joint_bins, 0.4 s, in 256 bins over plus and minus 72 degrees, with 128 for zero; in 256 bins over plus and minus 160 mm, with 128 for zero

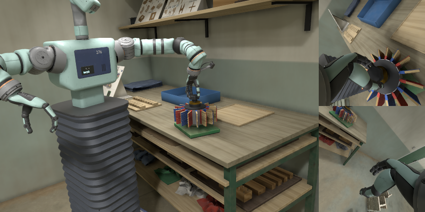R joints 19 89 -13 98 131 -71 -17, 440 -420 1068, 0 1 -100, 71 70 0, 52, tips 13 7 105, 17 72 105, 4 72 105. L joints 69 67 -69 96 142 -127 -111, 439 316 997, 25 -9 -96, 91 -32 27, 48, tips 13 -8 105, 17 -69 106, 3 -68 106. Torso joints 317. Base. Camera 1140 -656 1286, -67 69 -27, 73 68 -8

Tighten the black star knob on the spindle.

128 128 128 128 128 128 128 167 128 128 128 128 128 128 128 128 128 128 133 125 122 132 158 175 165 128 127 128 128 128 128 129 128 128 128 128 128 128
